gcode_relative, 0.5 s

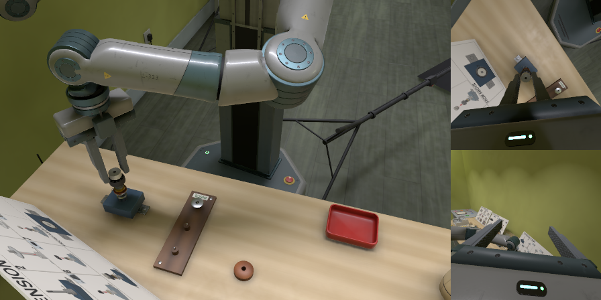R 520 -172 1388, 69 72 -7, 72 -69 0, 128. L 627 15 912, 0 0 -100, -91 41 0, 33. Camera 989 467 1463, -64 -34 -69, -45 89 -2

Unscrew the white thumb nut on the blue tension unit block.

T1 G91 G1 X0.0 Y0.1 Z0.0
T2 G91 G1 X-0.7 Y0.5 Z-0.4 A0.0 B-0.2 C-56.0 S32.7
